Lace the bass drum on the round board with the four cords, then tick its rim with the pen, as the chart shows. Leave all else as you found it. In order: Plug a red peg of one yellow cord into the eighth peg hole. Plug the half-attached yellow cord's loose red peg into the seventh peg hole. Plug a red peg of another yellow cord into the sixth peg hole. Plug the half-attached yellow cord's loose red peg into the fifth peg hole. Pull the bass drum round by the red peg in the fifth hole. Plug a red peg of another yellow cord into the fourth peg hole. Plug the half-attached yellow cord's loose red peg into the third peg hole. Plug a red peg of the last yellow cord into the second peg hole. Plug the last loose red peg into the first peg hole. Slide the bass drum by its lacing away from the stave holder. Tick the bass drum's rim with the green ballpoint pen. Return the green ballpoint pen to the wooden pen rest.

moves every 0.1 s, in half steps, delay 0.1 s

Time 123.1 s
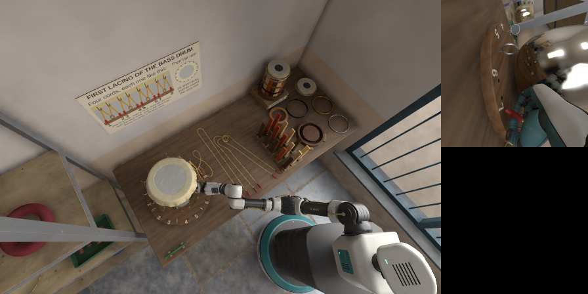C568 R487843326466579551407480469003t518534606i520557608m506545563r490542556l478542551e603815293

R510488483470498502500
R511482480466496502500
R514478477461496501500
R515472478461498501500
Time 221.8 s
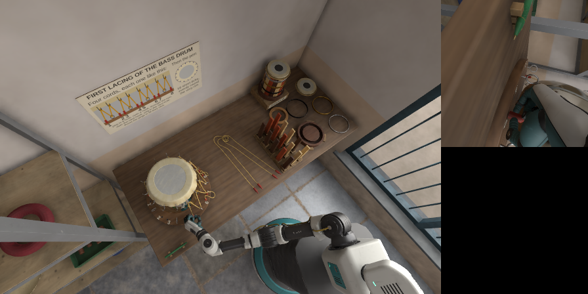C568 R468844285504550587400500504001t518535606i518558608m507543568r490540560l479540555e569807253

Ri504481487m500500497r500501498l500501498
hold
R504498500
R505500502m500501498r499501499l500501498
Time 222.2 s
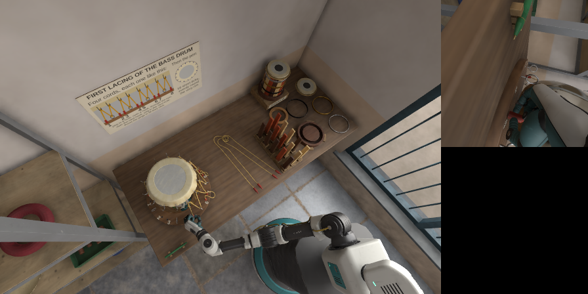C568 R468844285504550587400500504001t518535606i519557608m507543565r490541558l479541552e569807253

R506502504
R509504507500498500500
R518504512500496500500m500501499r500501499
R527504517500494500500
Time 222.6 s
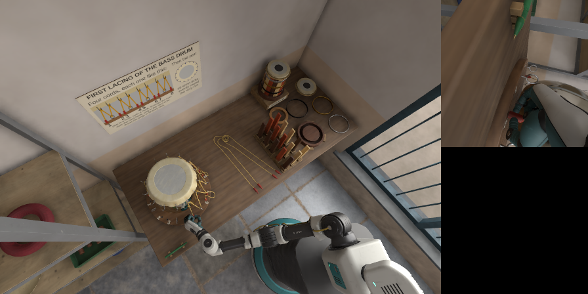C568 R468844285502550587400499503001t518535605i519558608m507544563r490542557l478542551e570809254

R536504524500492500500
R542504527501492497500t502515492r500501499
R547504532501492497500
R546504535501492497500
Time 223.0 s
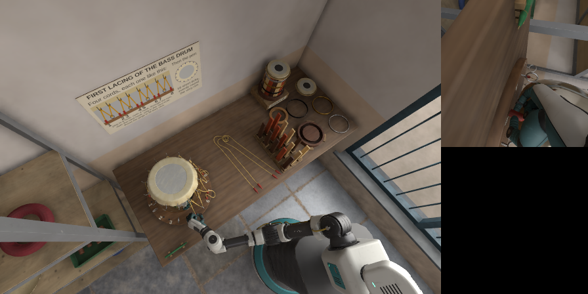C568 R473844289497550586400499497000t518537604i518559608m507545563r490543556l478542551e578816258

R546504537502490499500
R545504539502490499500
R543504540501490497500
R543504540501490497500
